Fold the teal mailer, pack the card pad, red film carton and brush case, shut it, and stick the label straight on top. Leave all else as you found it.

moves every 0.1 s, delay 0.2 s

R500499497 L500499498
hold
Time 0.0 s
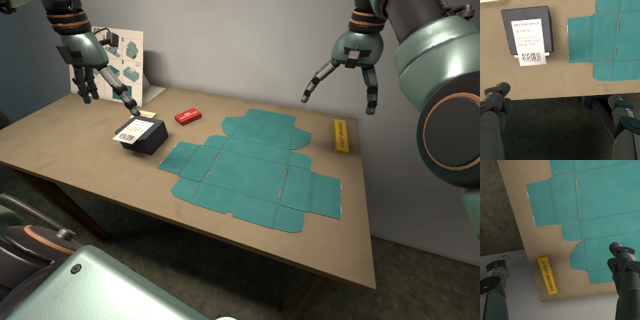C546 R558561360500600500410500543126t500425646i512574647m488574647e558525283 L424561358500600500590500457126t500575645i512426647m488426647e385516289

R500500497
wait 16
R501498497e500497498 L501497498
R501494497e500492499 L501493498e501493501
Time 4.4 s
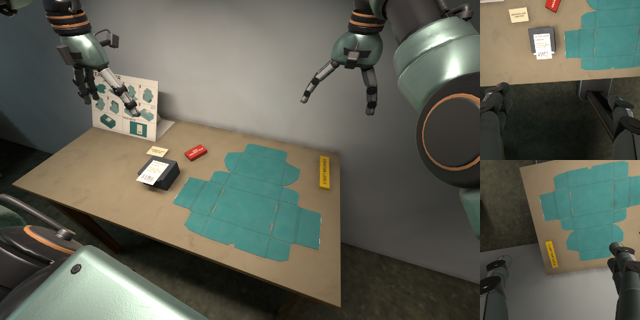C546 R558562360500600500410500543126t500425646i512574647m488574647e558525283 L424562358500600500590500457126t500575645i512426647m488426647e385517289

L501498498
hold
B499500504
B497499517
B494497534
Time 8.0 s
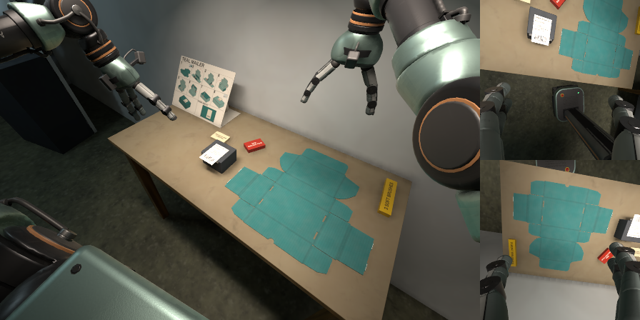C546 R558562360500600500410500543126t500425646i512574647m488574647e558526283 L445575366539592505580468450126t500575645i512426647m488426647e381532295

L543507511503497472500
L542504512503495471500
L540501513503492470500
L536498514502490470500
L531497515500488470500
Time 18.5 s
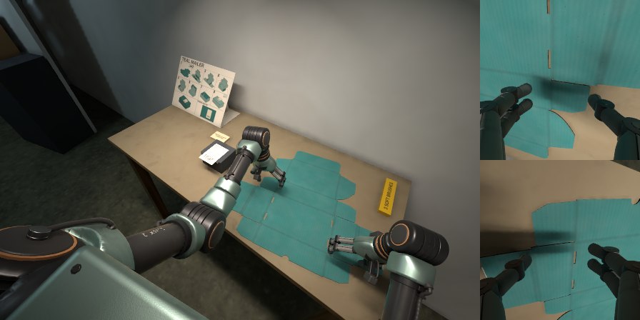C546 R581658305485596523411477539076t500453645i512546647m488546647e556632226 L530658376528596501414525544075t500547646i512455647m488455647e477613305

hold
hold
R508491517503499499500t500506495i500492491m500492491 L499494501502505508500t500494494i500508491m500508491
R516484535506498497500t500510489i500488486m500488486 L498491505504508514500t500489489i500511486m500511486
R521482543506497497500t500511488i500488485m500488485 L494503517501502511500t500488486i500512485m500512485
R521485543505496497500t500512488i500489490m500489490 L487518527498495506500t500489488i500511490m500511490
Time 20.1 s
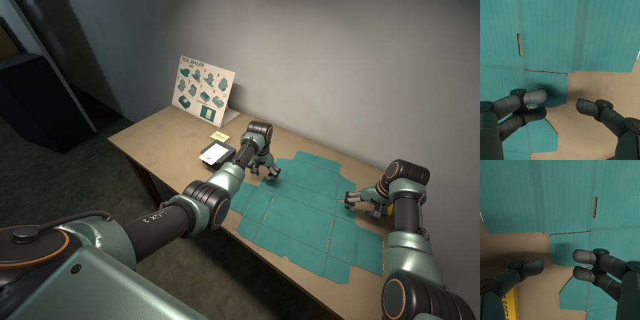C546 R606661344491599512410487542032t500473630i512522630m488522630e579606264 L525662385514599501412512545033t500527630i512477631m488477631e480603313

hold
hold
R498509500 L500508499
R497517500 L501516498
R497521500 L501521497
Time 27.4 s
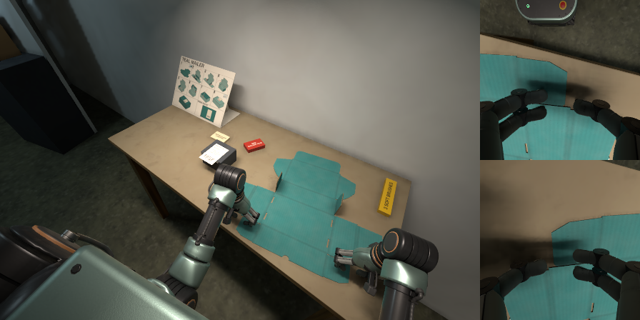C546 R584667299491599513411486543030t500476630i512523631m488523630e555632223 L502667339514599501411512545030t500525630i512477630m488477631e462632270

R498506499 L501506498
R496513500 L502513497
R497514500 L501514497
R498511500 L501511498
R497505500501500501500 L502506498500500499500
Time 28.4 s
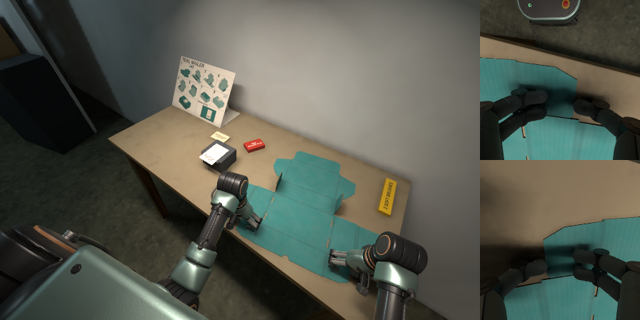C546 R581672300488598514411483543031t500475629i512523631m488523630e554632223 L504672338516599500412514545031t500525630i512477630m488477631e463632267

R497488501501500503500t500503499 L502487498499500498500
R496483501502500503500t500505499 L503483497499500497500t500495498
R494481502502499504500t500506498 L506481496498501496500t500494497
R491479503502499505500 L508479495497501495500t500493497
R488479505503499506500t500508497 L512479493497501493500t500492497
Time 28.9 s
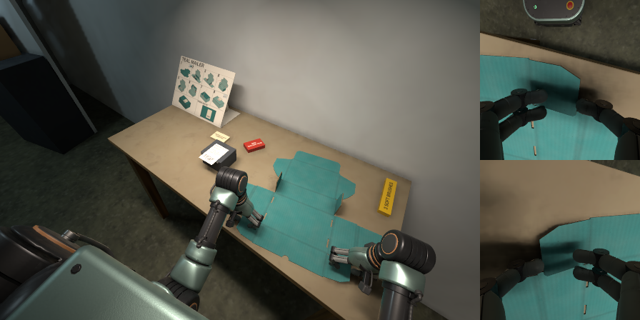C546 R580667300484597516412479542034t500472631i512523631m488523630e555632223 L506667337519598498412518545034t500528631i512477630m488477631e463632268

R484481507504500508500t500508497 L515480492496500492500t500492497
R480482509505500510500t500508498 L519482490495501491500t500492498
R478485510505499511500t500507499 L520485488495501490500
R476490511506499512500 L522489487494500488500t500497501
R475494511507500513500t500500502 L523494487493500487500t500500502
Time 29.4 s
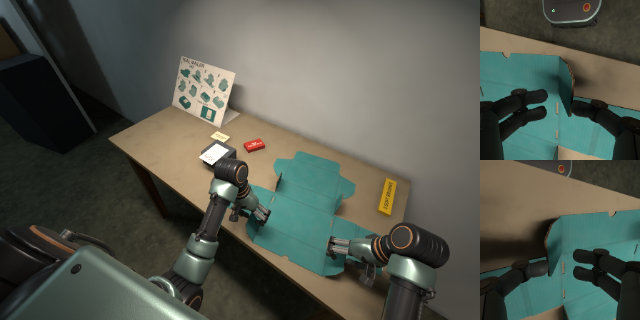C546 R573656304472594522415465540027t500479627i512523631m488523630e556632226 L513656334531595492416531545026t500521627i512477630m488477631e465631271

R475498511507500514500t500498503 L523499487493501487500
R476503510507499514500t500496503 L523504487494501487500t500503503
R478510509506499512500t500495503 L521511488494501488500t500505503
R481514508505499510500t500495503 L518516489494501489500t500506503
R484516507504499508500t500496502 L513518492496501491500t500505502
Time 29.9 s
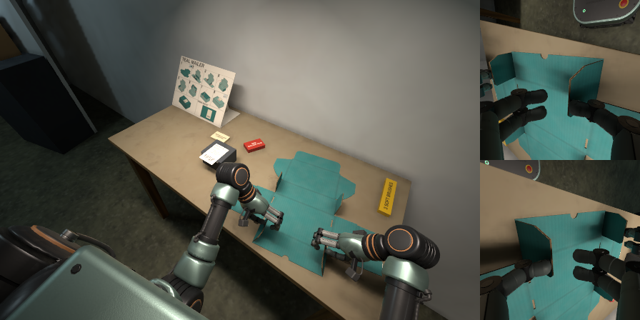C546 R561655310452582531425443534026t500480629i512523631m488523630e555632225 L525655327550584482426553541025t500519628i512477630m488477631e466631270

R488518505503499506500t500496501 L509519494497501493500
R492518503503499504500 L506517496t500503501
R496515501502500503500 L504515497
R498509500 L502509498
hold
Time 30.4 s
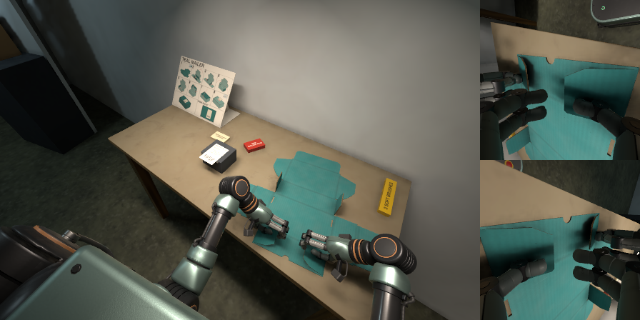C546 R554664313442574535432433529031t500475630i512523631m488523630e553632222 L531664324560577476434564539030t500524630i512477630m488477631e464632267

hold
Lt500502501
Rt500496502
hold
hold
R499502499 L500502498
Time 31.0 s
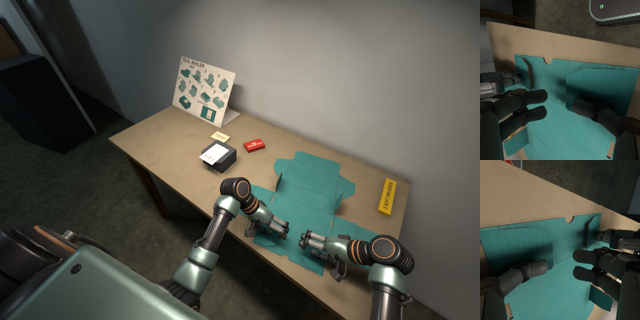C546 R554665314443574535432433529029t500477629i512523631m488523630e554633223 L532665325559577477433563539029t500524629i512477630m488477631e464632267

R501494498500500500500t500495502 L498493500499500500500t500503501
R505485496499500498500 L494483502500500501500
R511478494497500495500 L487477505503499504500
R515479490496501491500t500499500 L482479508504499508500
R516488488497501490500t500502499 L480487513505499511500t500499500
R515498487498501490500t500503499 L483494519506499512500t500498499
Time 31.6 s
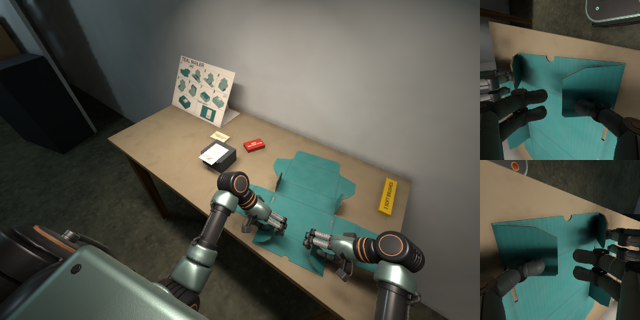C546 R557659311447578533428438531033t500473631i512523631m488523630e554632223 L527659326555581479430559540032t500526630i512477630m488477631e464632267

R513505486498501490500t500503499 L495498527502495508500
R509509485499500491500 L509499534498491503500
R506512485500500493500 L517500538496490499500
R504513486501500495500 L519499536496491497500
R503508491 L512499523
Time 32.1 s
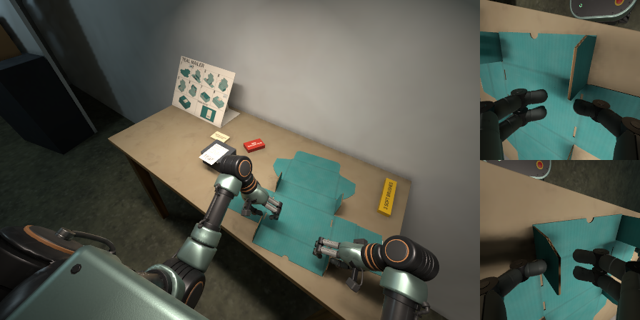C546 R564660304462587531419452534031t500475630i512523631m488523630e552633220 L525657340546588485419548534030t500525629i512477630m488477631e466630278

R501502496500500499500 L504499507500498499500
L500499499
hold
L499499499500500500500
hold
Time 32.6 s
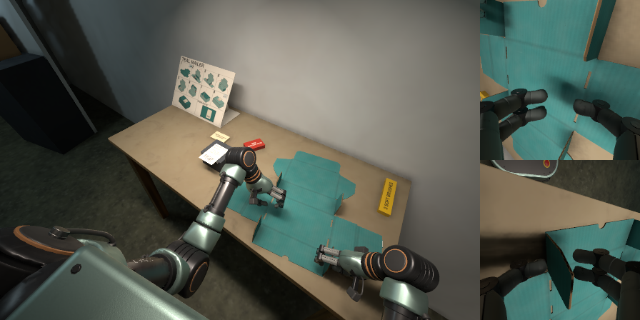C546 R566663301465588531417455534030t500475630i512523631m488523630e551633215 L529657348549586486418551528030t500524629i512477630m488477631e467627287

R500500501
R500500501 L500499499
hold
hold
Rt500502500i500497500m500498501 L519498498495496496500t500498500i500502500m500503500
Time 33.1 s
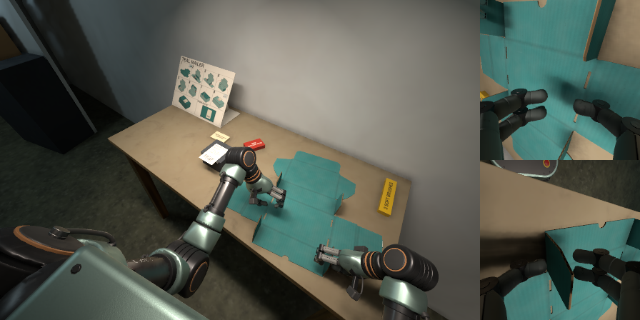C546 R566663302465588531417455534030t500475630i512523631m488523630e551633215 L529657348549586486418551527030t500524629i512477630m488477631e467627287

R499500500t500505500i500495500m500495501 L538497497491492491500t500495500i500505500m500505500
R500500500i500495500m500495500 L547497495488489488500m500505500
Rt500504500i500495500m500495500 L544498493486489488500t500496500i500505500m500505500
Rt500503500i500495500m500494500 L540500490485490487500t500497500i500505500m500505500
Ri500495500 L535505488486491487500i500505500m500505500
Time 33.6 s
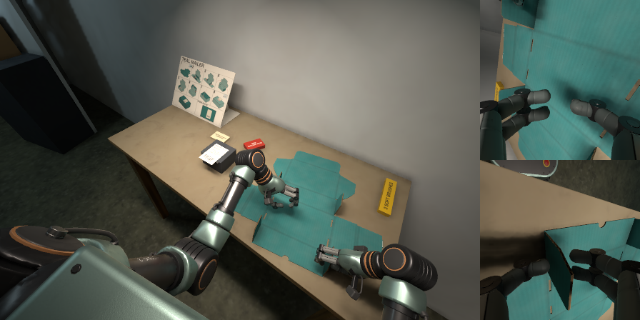C546 R566663302465588531417455534022t500480630i512519631m488519631e551633216 L545656347561577481423563510022t500520629i512481630m488481631e473625288

Rt500503500i500495500m500495500 L525516489490495490500t500497500i500505500m500505500
Rt500504500i500495500m500494500 L515523492495499494500t500497500i500505500m500505500
Rt500504500i500495500m500494500 L507523495t500496500i500505500m500505500
Rt500504500i500495500m500494500 L503519497500500499500t500496500i500505500m500505500
Rt500504500i500494500m500494500 L501514498t500496500i500505500m500505500
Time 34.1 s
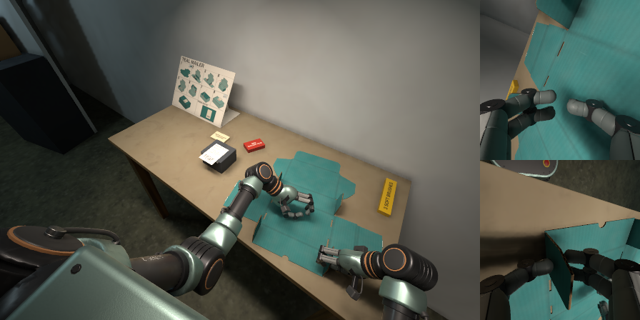C546 R566663302465588531417455534011t500484630i512512631m488512631e551633216 L560663342575561474435575490011t500516630i512488630m488488631e477623288

Rt500505500i500494500m500495500 L499513498t500496501i500505501m500505500
Rt500502498i500498498m500498498 L498515497t500497501i500504500m500505500
R501500502t500507495i500495496m500495496 L498518496t500497501
R503495507499500501500t500512491i500492493m500491493 Lt500501500m500501499
R506489514498500501500t500513491i500491494m500490493 L499516496t500499499i500504498m500503498
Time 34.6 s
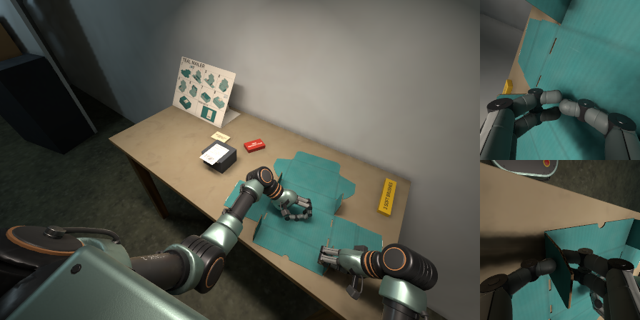C546 R566663303465588532417455534003t500486631i512507631m488507632e552633217 L560667343574563475434574491000t500507629i512495631m488495631e478623290

R509487520497500500500t500514491i500490494m500489493 Lt500498498i500505498m500505498
R510488523497500499500i500490495 Lt500501500i500502499m500502499
R510491524498501500500
R510494525498501500500m500489492
R510499525498500500500 Lt500501500
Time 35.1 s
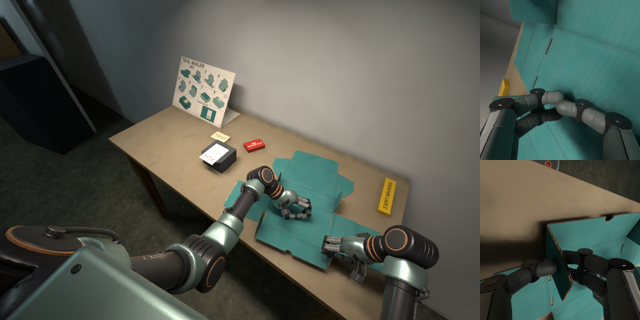C546 R570659309465590527417457536001t500488628i512506630m488506632e556632226 L560668344572565476432573491000t500504628i512496630m488496630e478623290

R510503526497500499500t500511496m500488491
R509507525497500498500
R508510523497501498500t500509498i500489493m500487489
R507512518497501498500
R505512514498501498500t500507500i500488493m500485487
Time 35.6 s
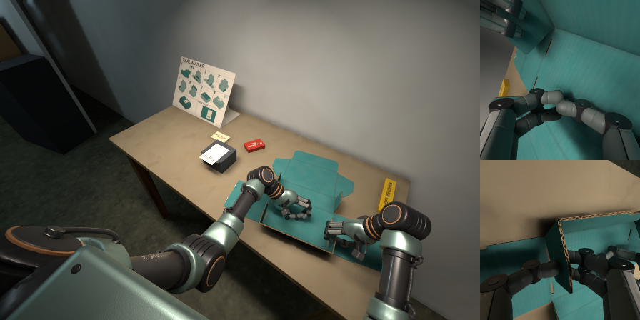C546 R575660320467592521416461539000t500491625i512507631m488507633e562628239 L560668344572565476432573492000t500504628i512496631m488496630e478623290

R502509509
hold
Rt500506501m500484486
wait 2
R499503501t500506503
R496498496502500501500
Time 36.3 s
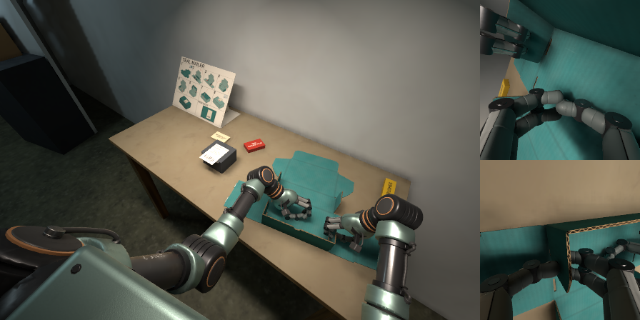C546 R577663324469593519416464540000t500491624i512507630m488507633e563626244 L560668344572565476432573492000t500504628i512496631m488496630e478623290

R493493490503500502500m500484485
R491492485504500503500
R490493485504501502500t500508499i500489492
R493496490t500511495m500486489
hold
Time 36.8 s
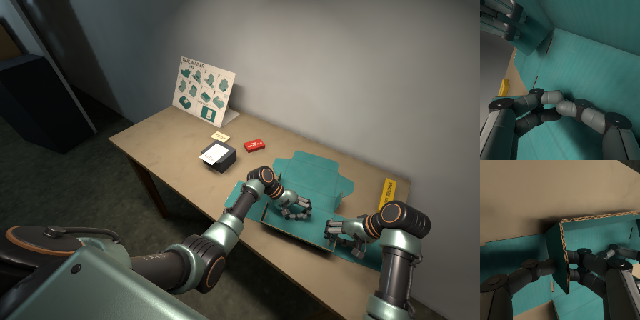C546 R575659319467592523416461538001t500487630i512505631m488506630e562628239 L560668343572565476432573491000t500504628i512496631m488496630e478623289

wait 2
Rt500510495i500493494m500490493
Rt500503498i500497498m500496498
Rt500499500i500501500m500501500
Rt500498500i500502500m500502500
Rt500497500i500504500m500504500
Rt500495500i500505500m500504500
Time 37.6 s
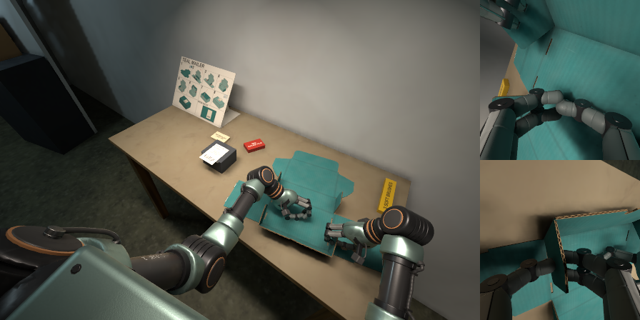C546 R574659317468591524417460538003t500486631i512505631m488505630e560629236 L560668343572565476432573491000t500504628i512496631m488496630e478623289

Rt500489500i500515500m500513501
Rt500491500i500515500m500514501
Rt500495499
hold
Rm500503500
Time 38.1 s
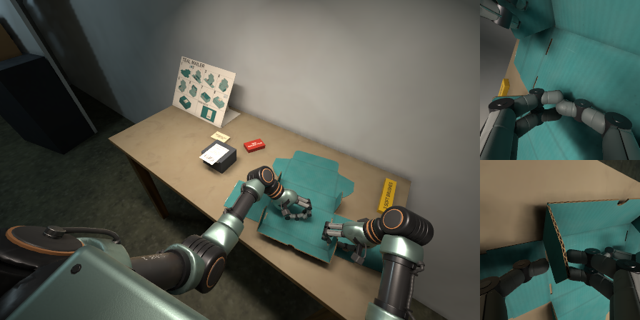C546 R573659317467591524417460538023t500476631i512517631m488516630e560629236 L560668343572565476432573491000t500504628i512496631m488496630e478623289

Rt500501499
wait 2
R501500503
R508501516501500497500
R516501530501500493500
R520501537501500491500
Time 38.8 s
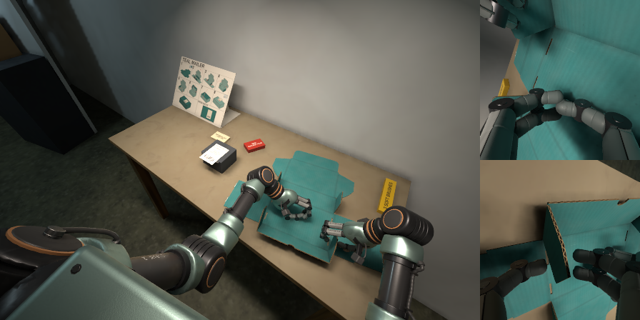C546 R574659317467591524417460538030t500476629i512523631m488523631e560629236 L560668343572564476432573491000t500504628i512496631m488496630e478623289

R519502537501501492500
R517503535500501493500
R517503533499501493500
R516503531499501494500
R516503532499501494500
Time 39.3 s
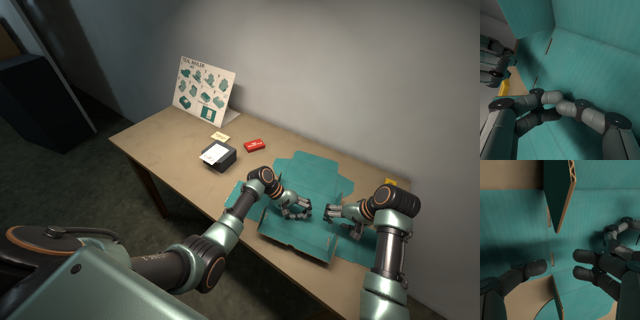C546 R583660335479594525413470539030t500476629i512523631m488523631e564622250 L560668343572565476432573491000t500504628i512496631m488496630e478623289

R516504532499501494500
R515505531499502494500
R516506533499502494500
R514505530499501494500
R509503518
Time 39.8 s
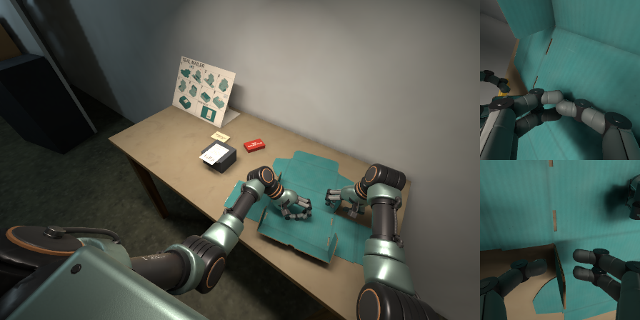C546 R591662351490597523411481541030t500476629i512523631m488523631e570611264 L560668343572565476432573491000t500504628i512496631m488496630e478623289

hold
R501501501
hold
hold
hold
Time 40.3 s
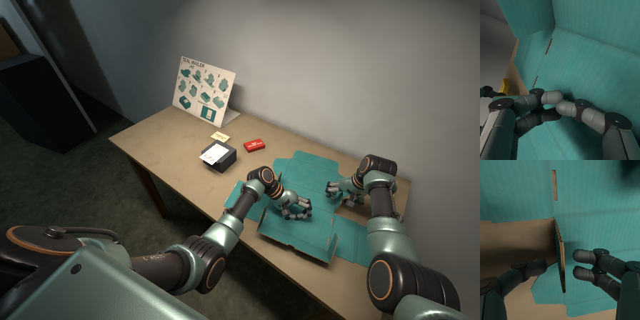C546 R595663360495597522410486542030t500476629i512523631m488523631e573601272 L560668343572565476432573491000t500504628i512496631m488496630e478623289

hold
R501501500
hold
R501501500
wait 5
R500501504500499500500t500505500i500494500m500495500
R500501506500498500500
R501500505500498500500m500495500
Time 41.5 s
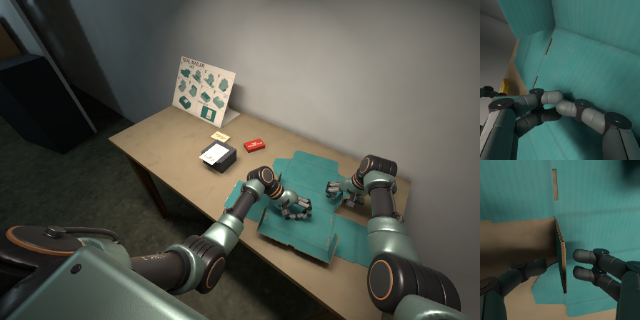C546 R595664360495597522410486542030t500476629i512523631m488523631e573601272 L560668343572564476432573491000t500504628i512496631m488496630e478623289

R501500502t500503500i500494499m500495500
Rt500502500i500494499m500495500
Rt500502500m500495500
Rt500503500i500495500m500495500
Rt500504500i500495500m500495500
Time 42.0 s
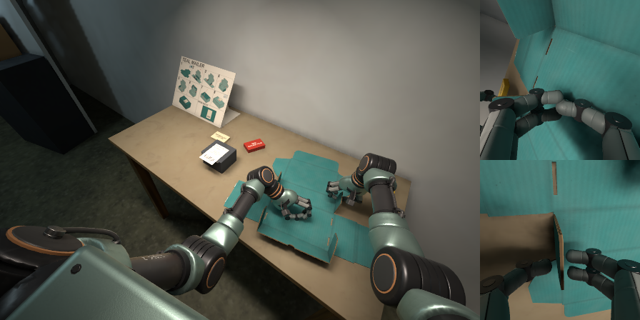C546 R595663361495597522409486540016t500482630i512514630m488515631e574598273 L560668343572565476432573491000t500504628i512496631m488496630e478623289

Rt500504500i500495500m500495500
Rt500504500i500495500m500495500
Rt500504500i500495500m500495500
Rt500505500i500496500m500495500
Rt500505500
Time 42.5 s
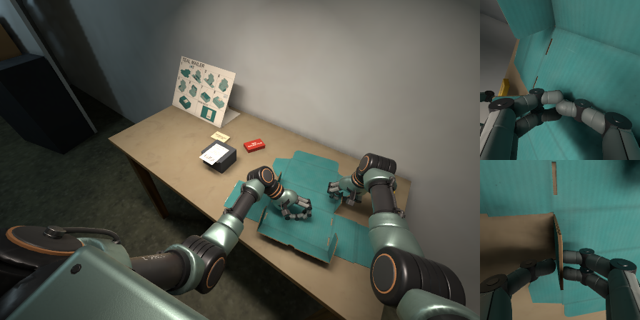C546 R595664361495597522409486540004t500487630i512507630m488508631e574598273 L560668343572564476432573491000t500504628i512496631m488496630e478623289

R500500500t500502498i500498499m500498499
R497495495502499502500t500506495i500494496m500495496
R494490489505499503500t500511491i500490493m500491493
R493488485507499504500t500512491i500490493m500491493
R492489483507498504500t500513491i500489493m500490494
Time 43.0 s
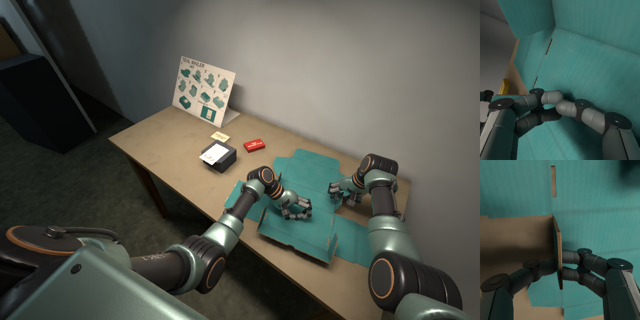C546 R594662360493597524409484539000t500489630i512505631m488505630e574600272 L560668343572565476432573491000t500504628i512496631m488496630e478623289

R490492482506498504500m500490495
R489494481506499504500
R488497479506499503500
R488501478505498503500
R488504479504499502500
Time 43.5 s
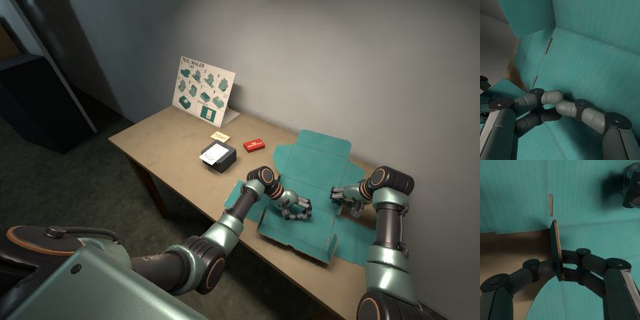C546 R591657351487592537410474534000t500489630i512505631m488505630e569615259 L560668343572565476432573491000t500504628i512496631m488496630e478623288

R489507480504499502500
R489510481504499502500
R491512483504499503500
R492513486503499504500t500514490i500488491m500490496
R494512489502498504500
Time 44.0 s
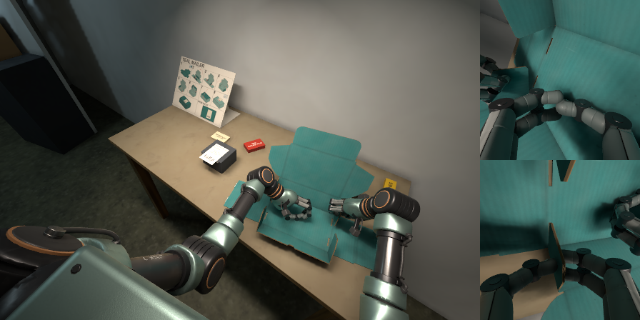C546 R586659342486588545409470529000t500489630i512505632m488506630e563624246 L560668343572565476432573491000t500504628i512496631m488496630e478623289

R496508493501499504500
hold
R498503499i500487488m500489493
hold
hold
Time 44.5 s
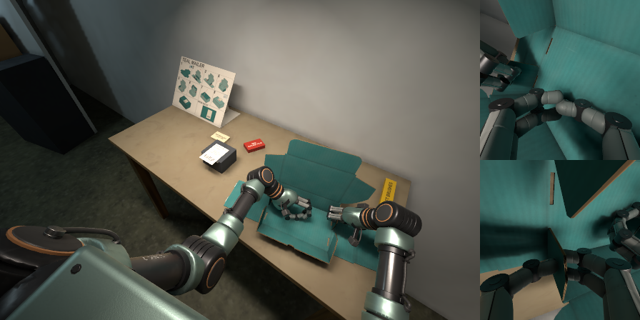C546 R584662339482586548410466527000t500489629i512506633m488507631e562627240 L560668343572565476432573491000t500504628i512496631m488496630e478623289

R499502500499500501500
R501498505497500500500
R504493510496501498500
R506491515495501498500t500513493i500486489m500489494
R507491517495501499500
R507493518495501500500
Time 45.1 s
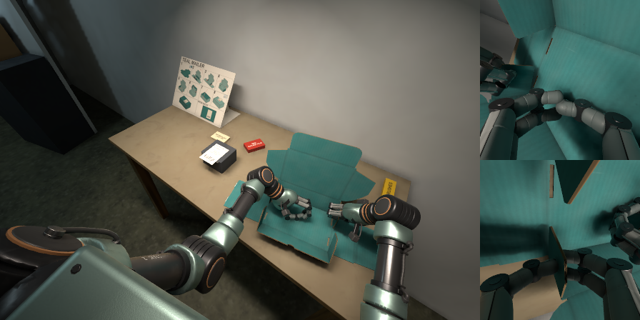C546 R586660341484588545409469529000t500490629i512506631m488507632e563626243 L560668343572565476432573491000t500504628i512496631m488496630e478623289

R507496519496501500500
R507499519496501500500
R507500517497501500500
R504501512498500500500t500512493m500489492
hold
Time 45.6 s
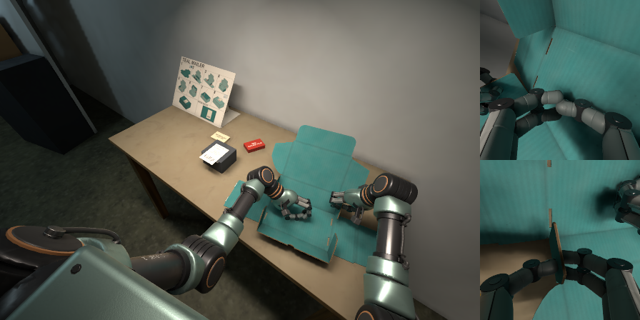C546 R590657349486592537410473534000t500489629i512505630m488506632e567619255 L560668343572565476432573491000t500504628i512496631m488496630e478623290

hold
R499501503501500501500
Ri500488493
hold
hold
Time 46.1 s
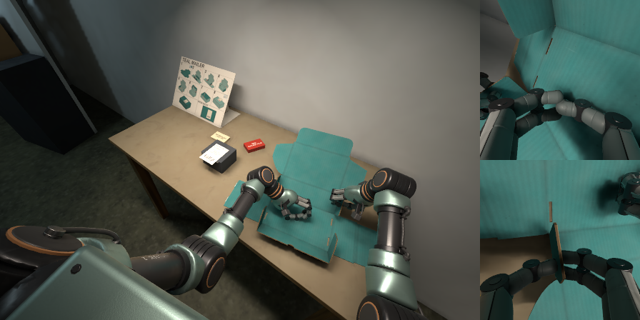C546 R590657351486593535410474534000t500489629i512505630m488505632e569616258 L560668343572565476432573491000t500504628i512496631m488496630e478623289

Rt500506497i500493497m500494496
Rt500499500i500499500m500499500
Rt500498500i500501500m500502500
Rt500497500i500503500m500503500
Rt500497500i500504500m500505500
Rt500493500i500510500m500511499
Rt500488500i500515500m500514498
